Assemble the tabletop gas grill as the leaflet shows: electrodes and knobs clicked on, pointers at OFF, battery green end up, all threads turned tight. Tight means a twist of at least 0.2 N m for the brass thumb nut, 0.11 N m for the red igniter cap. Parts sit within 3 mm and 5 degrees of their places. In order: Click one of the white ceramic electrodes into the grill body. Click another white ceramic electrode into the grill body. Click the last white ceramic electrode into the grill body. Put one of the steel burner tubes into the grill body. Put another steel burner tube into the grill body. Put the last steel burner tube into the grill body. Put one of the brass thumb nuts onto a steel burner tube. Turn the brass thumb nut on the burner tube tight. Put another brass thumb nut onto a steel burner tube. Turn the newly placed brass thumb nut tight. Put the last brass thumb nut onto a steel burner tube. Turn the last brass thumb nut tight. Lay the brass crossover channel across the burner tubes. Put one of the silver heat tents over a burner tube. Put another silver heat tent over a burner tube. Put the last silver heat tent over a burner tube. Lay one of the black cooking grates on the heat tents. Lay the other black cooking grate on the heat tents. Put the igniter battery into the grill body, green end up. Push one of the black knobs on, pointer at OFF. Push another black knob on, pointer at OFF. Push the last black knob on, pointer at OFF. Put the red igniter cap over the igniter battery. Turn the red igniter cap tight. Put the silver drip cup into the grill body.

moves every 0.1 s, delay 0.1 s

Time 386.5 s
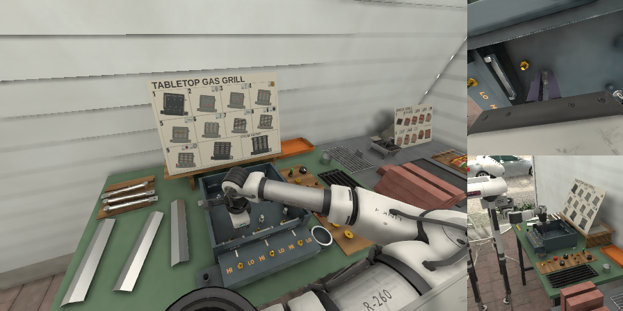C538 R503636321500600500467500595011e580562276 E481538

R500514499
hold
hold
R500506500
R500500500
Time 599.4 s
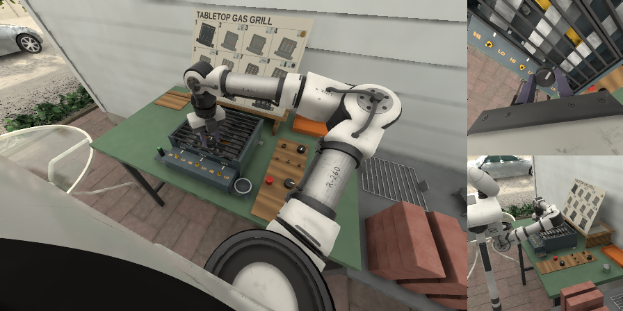C550 R476604352500600500588500548037e561546315 E524550

R439506502500511501500
R442510501500509500500
R448516501500507500500
R457522501501505501500
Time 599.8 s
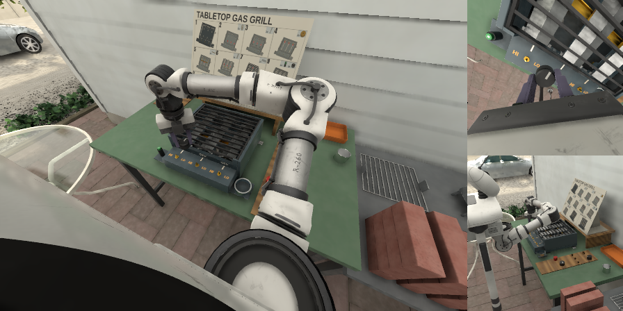C550 R451607352500600500594500535037e541549327 E524550

R473524501
R487522501
R496513500500500500500
hold
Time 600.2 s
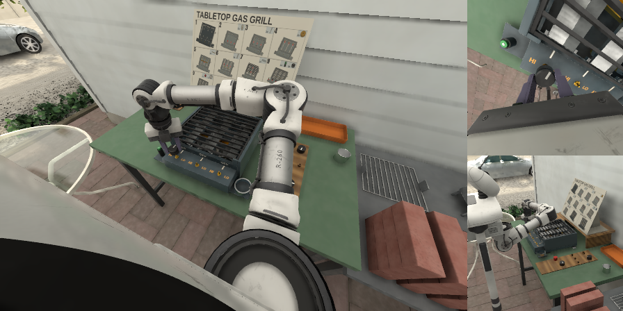C550 R441617353499600500595501531037e530553332 E524550

hold
hold
hold
R501504501500499500500
R501509501
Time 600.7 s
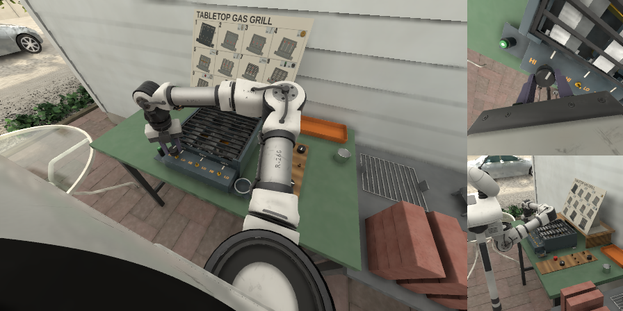C550 R441617353500600500595500532037e529553332 E524550

R501511501
R501510500
hold
R500502500
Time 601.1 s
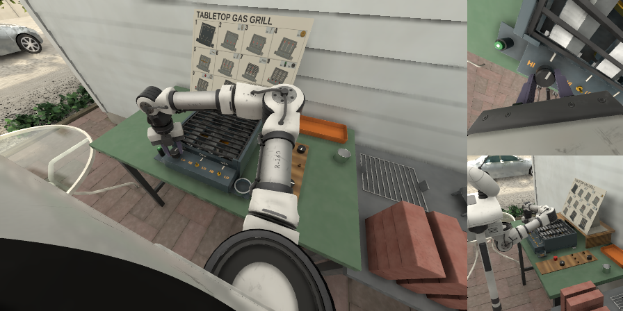C550 R441621353500600500595500532037e530555333 E524550

hold
hold
R500505500
R500511500
R500515500
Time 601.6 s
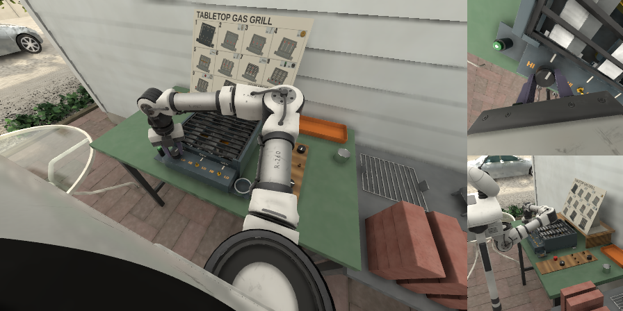C550 R441623353499600500595500532037e530556333 E524550

R500515500
R500515500
R501516500499499499500
hold
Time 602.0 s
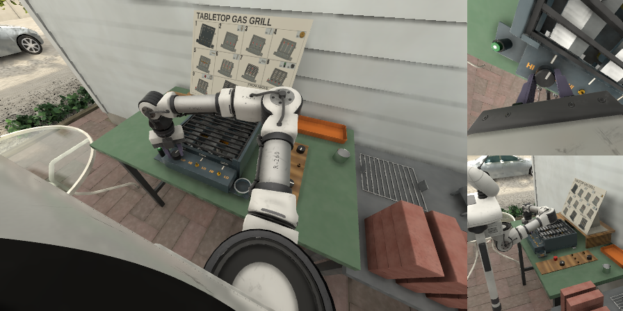C550 R441624354499600501595500532037e529557334 E524550

hold
R501507500
R501500500
R501498500
hold
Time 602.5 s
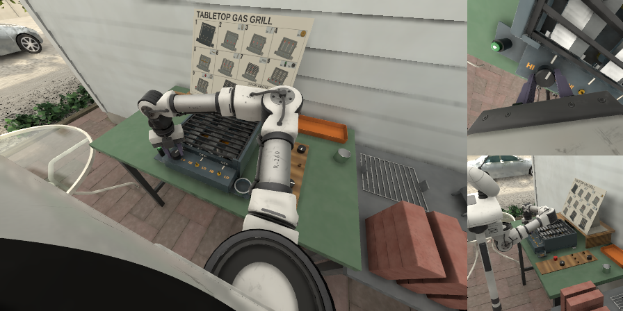C550 R441624353500600500595500532037e529556333 E524550

R500498500500500500500
hold
hold
R500499500500500500510
hold
R501500500
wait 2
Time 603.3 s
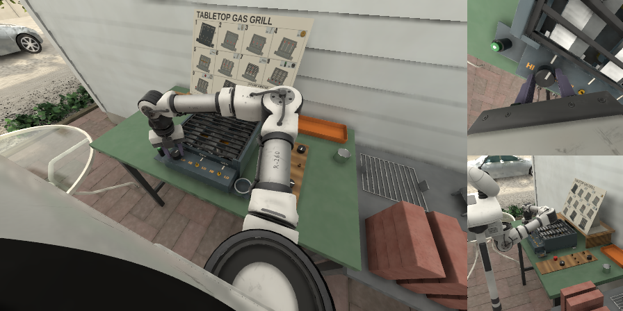C550 R441624353500600500595500532047e529556333 E524550

hold
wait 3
R500490500
R501479500
R508469498
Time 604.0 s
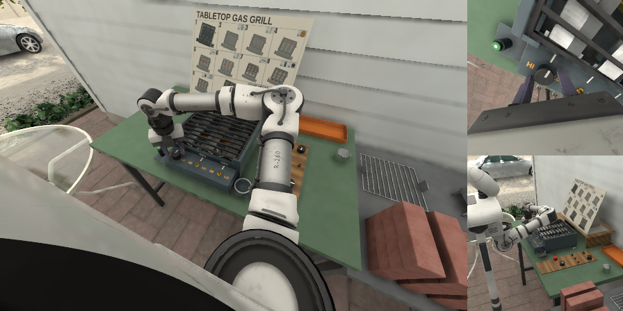C550 R441621353500600500595500532047e530556333 E524550

R518464496
R534467493
R549474490500500500505e545490479
R559485488
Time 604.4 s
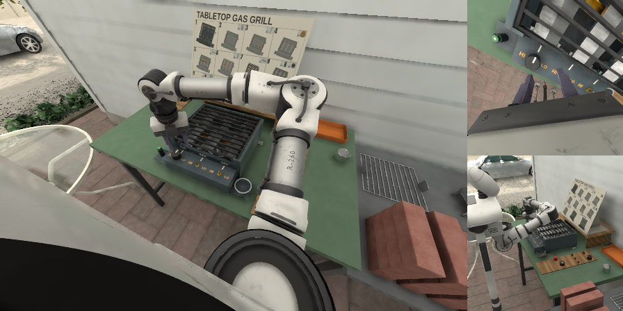C550 R452608351500600500595500532047e537549329 E524550

R562492487499501500500
R563498487
R563502487499501499500
R564504487
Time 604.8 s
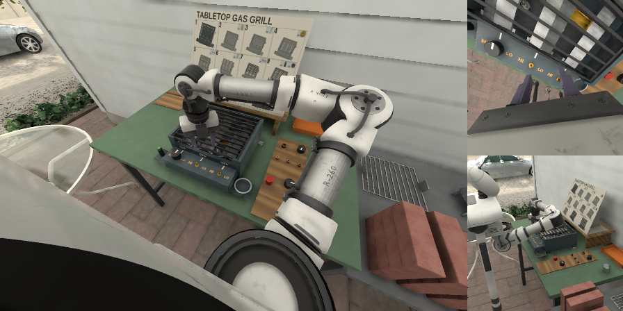C550 R478605346499600500595501532052e560548316 E524550

R564504486500501500500
R564505486e544515451
R563505487
R563505487499501499500
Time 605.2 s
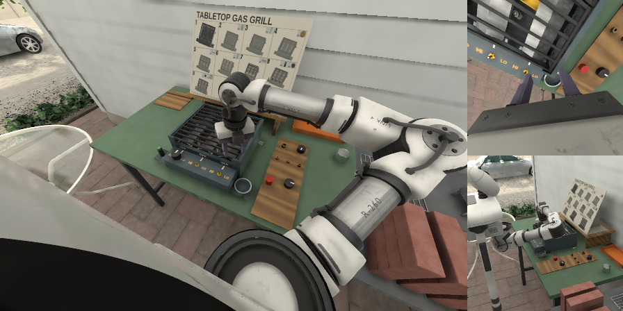C550 R504607341499600500595501531052e580552297 E524550

R563506487
R563508487
R562512487500501500500
R560519487
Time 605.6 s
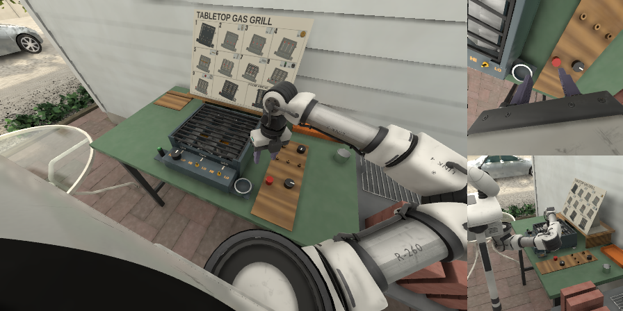C550 R531610336499600500596501530052e593558274 E524550

R556526488500501499500
R546535490e507526466
R534540493
R519536496
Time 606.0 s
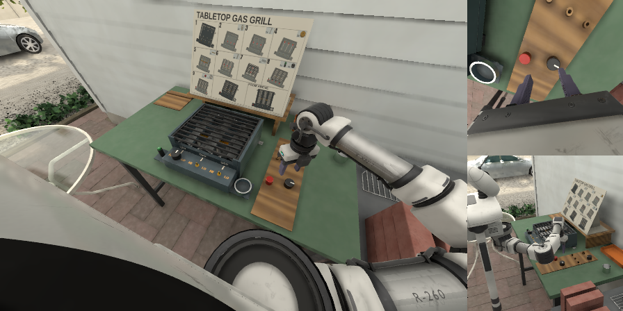C550 R553622331500600500596500528052e599567255 E524550

R508527498
R502515499
hold
hold
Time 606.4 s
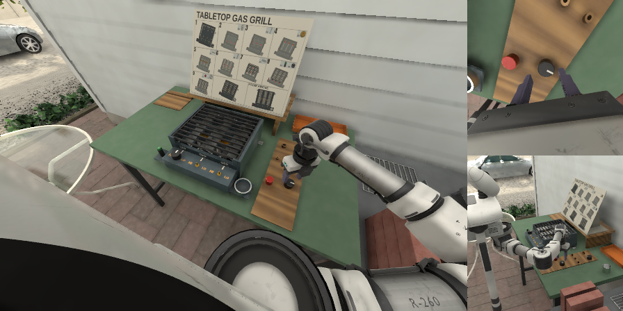C550 R556632331500600500596500528052e599574251 E524550

hold
hold
R501509501
R502519502
R501524502
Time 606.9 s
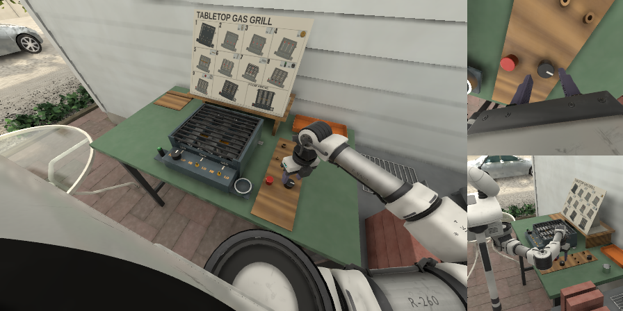C550 R557634331500600500596500528052e599574251 E524550

R500521501
R500513500
hold
hold
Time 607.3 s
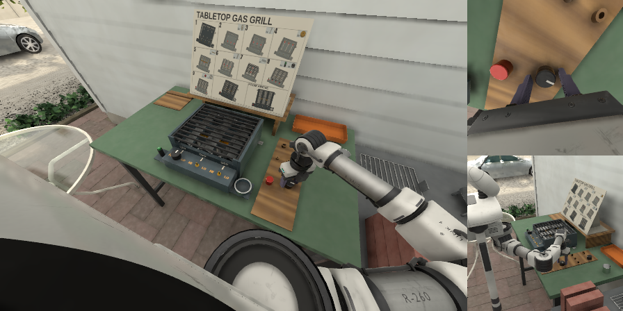C550 R557641331500600500596500528052e600578251 E524550

R500500500500500500460
R500500500499500500460
R500500500499500500460
hold
R500500499500500500460
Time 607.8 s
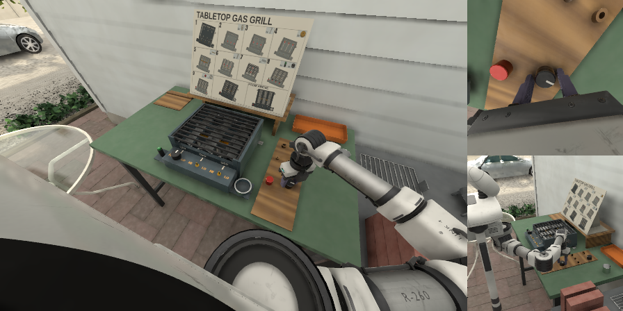C550 R557641331500600499596500528039e599578252 E524550

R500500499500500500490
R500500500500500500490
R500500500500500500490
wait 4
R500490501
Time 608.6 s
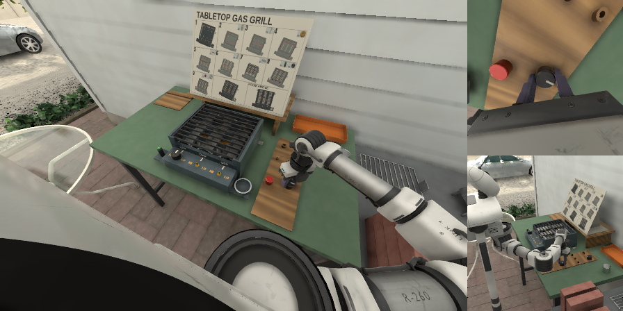C550 R557641331500600499596500528037e600578252 E524550

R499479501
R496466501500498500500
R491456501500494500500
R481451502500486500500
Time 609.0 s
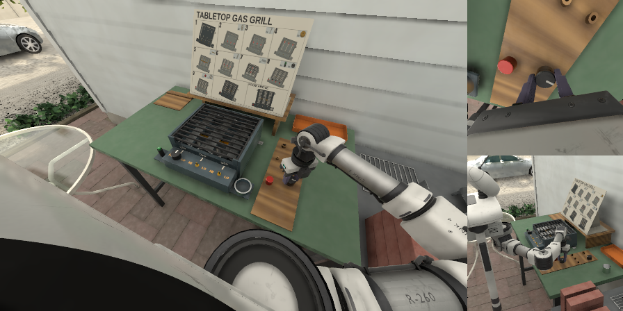C550 R556633331500600500596500529037e599574252 E524550

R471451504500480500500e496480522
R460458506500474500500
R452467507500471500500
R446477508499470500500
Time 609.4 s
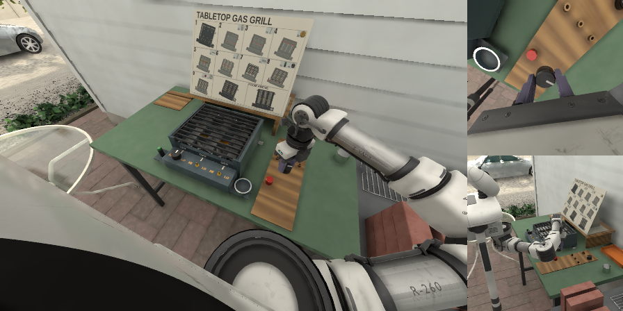C550 R545613333500600500584500554038e598565260 E524550

R442484508499470501500
R440490509500470501500
R440495509500471501500
R440497508500471500500
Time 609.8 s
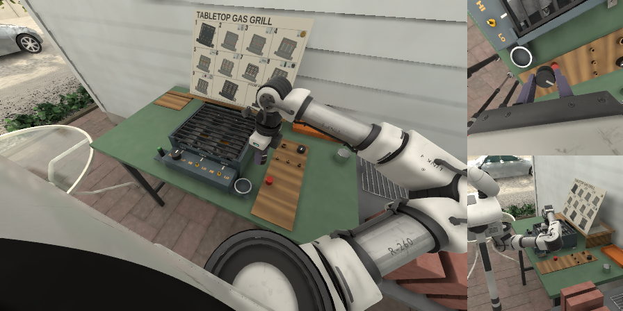C550 R521606336500600500553500585037e591560281 E524550

R440499508500470500500
R439500509500470501500
R440502509500471501500
R440506508500472500500
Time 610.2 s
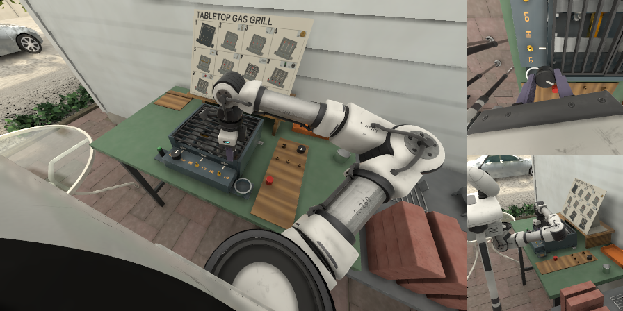C550 R496605339500600499513501599037e578558303 E524550

R442510508500474500500e454509544
R448516507500480501500e458512536
R457522506500486501500
R473524504501493501500
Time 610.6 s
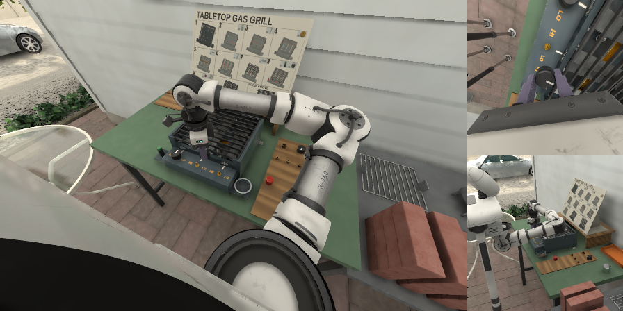C550 R472609342501600499476501597037e559561321 E524550

R487522502501497500500
R496513501
hold
hold
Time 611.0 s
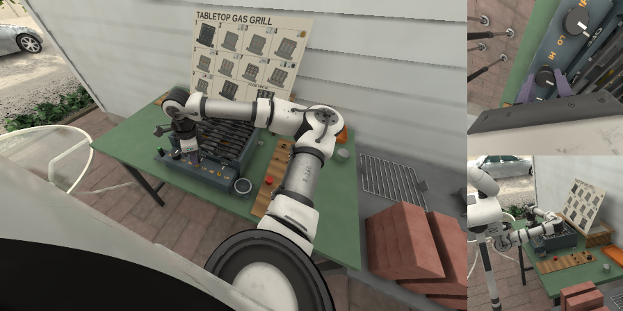C550 R464618343501600500469501595037e552564326 E524550

hold
hold
R500505500
R500509500
R500511500
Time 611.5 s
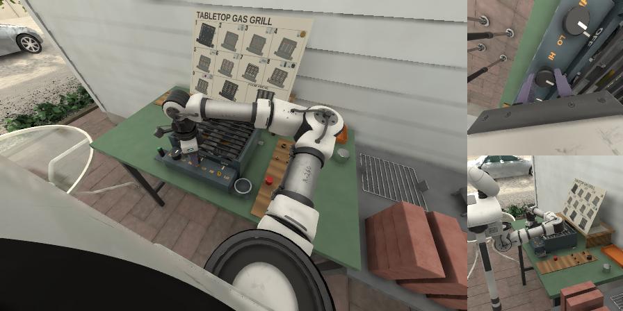C550 R464619343501600500469501595037e552565326 E524550

R500509500
R500505499
hold
hold
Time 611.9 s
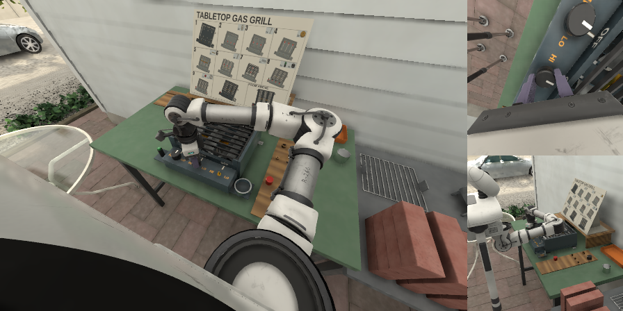C550 R464622343501600500469500595037e553566326 E524550

hold
R500506500
R500512500
R500516500
R500515500
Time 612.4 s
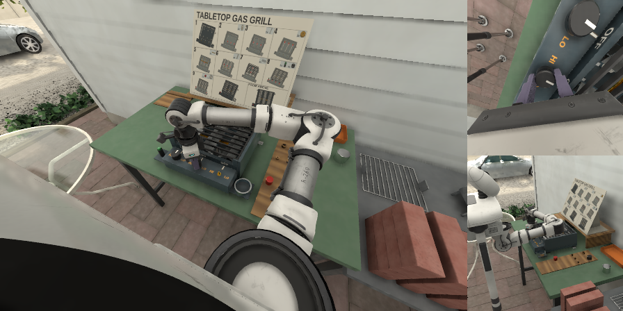C550 R464624343501600500470500595037e553568327 E524550

R500517500499500500500
hold
hold
R501507500
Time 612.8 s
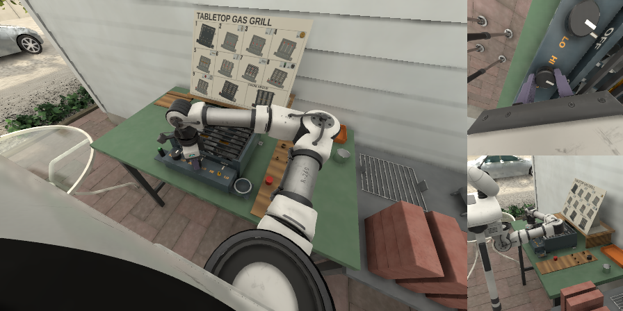C550 R464625343500600500470500595037e552568327 E524550

R501500500
R501498500
hold
hold
R500499500499499500510
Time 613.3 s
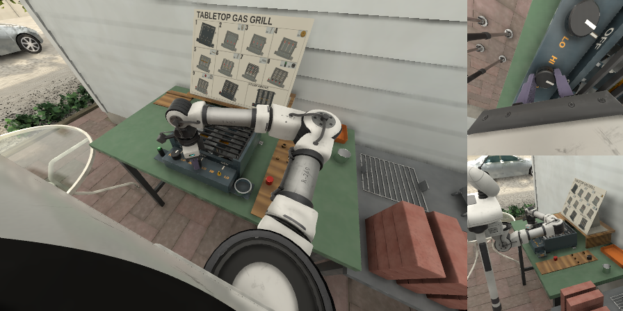C550 R464624343500600500470500595037e553567326 E524550

R500500500
hold
hold
hold
hold
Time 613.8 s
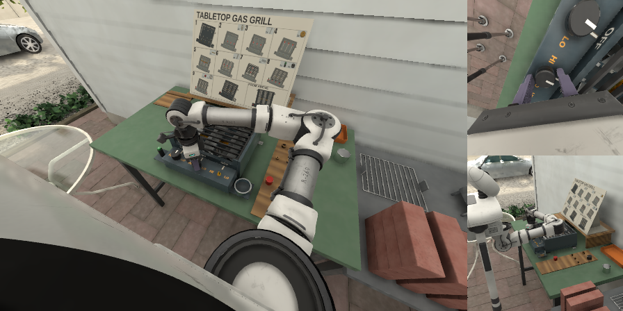C550 R464624343500600499469501595047e553568326 E524550

hold
R500491500
R501481500
R507470502
R515466504
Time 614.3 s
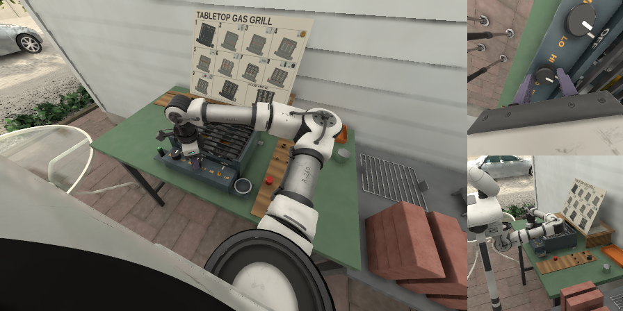C550 R464621343500600499469501595047e553566326 E524550

R530467509500501500500
R543473512500501500505
R553482515e534501474
R557490516
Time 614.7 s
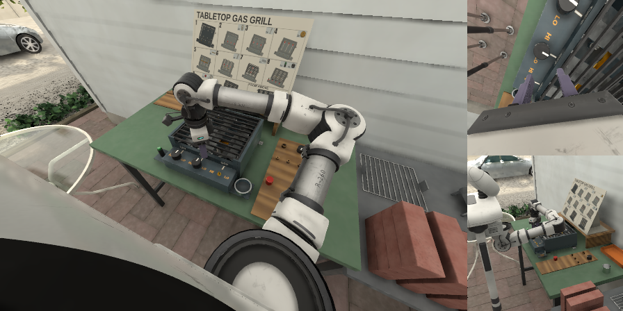C550 R475607346500600499469501595047e561560320 E524550

R560497517e534495466
R560501517e531489464
R560502517500501499500e527498468
R559504517e523506472
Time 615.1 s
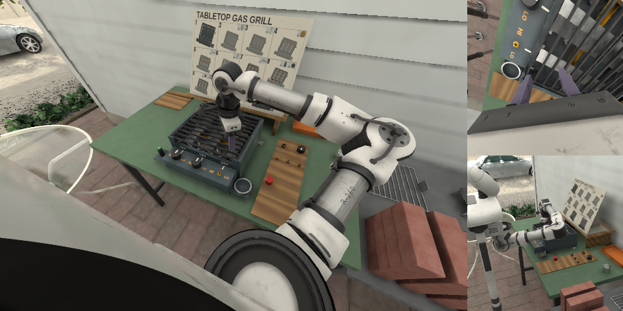C550 R500605354500600499469501595052e576559306 E524550

R559505517e520507474
R560504517e517509477
R560503517e514509480
R559505517500501500500e511507483
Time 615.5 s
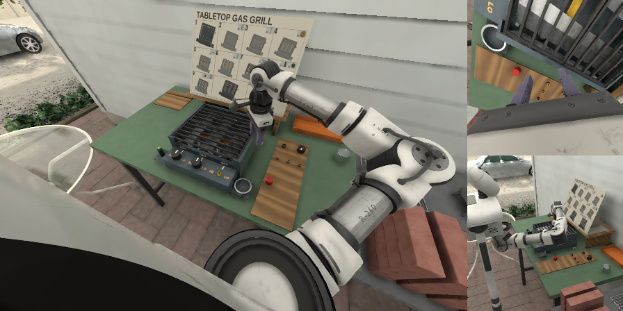C550 R525606361500600499470501595052e585562295 E524550

R559505517
R559506517
R559509516
R557513516
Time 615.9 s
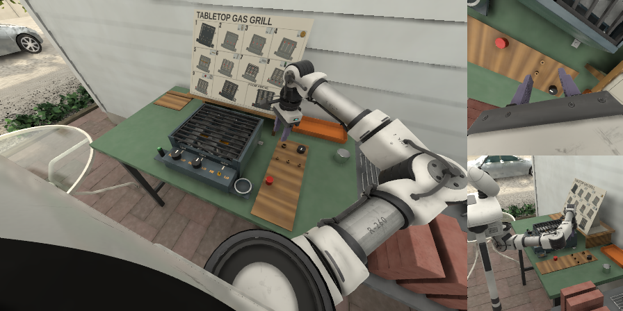C550 R549608369499600499471501596052e589565289 E524550

R555519516501501499500
R552526515
R542535512
R530540509
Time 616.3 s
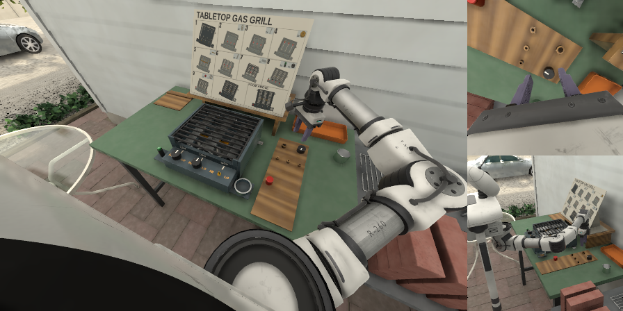C550 R573616375499600500472500596052e590569287 E524550

R516535506
R506526503
R501514501
hold
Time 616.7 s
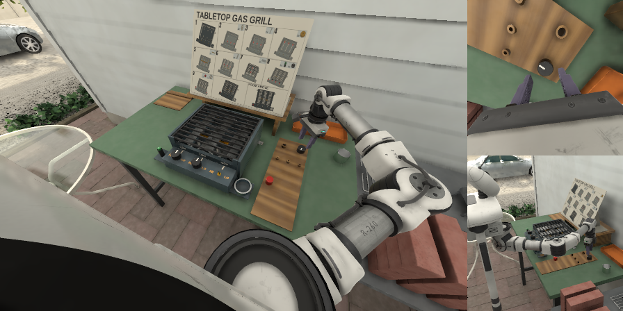C550 R581630378500600500472500596052e590576288 E524550

hold
hold
R500500500
R500502500
R500509500
